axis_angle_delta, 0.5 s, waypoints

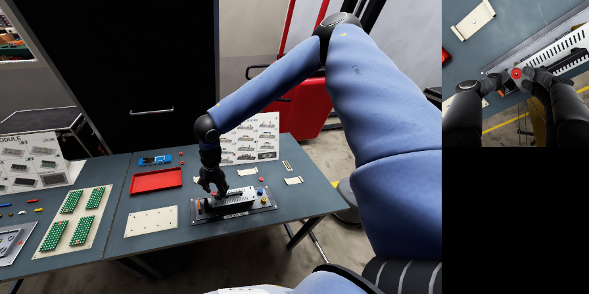R 543 -67 110, 0 0 -100, -59 -81 0, 26, tips 0 -25 177, 15 23 178, -15 24 178. Base. Head -12 43. Camera 138 -21 774, 71 -14 -68, -20 -98 0

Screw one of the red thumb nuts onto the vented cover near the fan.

position: -0.2 0.0 0.0; rotation: -0.01 0.01 1.00 56.4; gripper: 2.6; thumb: 0.0 0.0 0.0; index: 0.0 -0.1 0.0; middle: 0.0 0.0 0.0
base: 0.0 0.0 0.0
head: -0.1 0.0
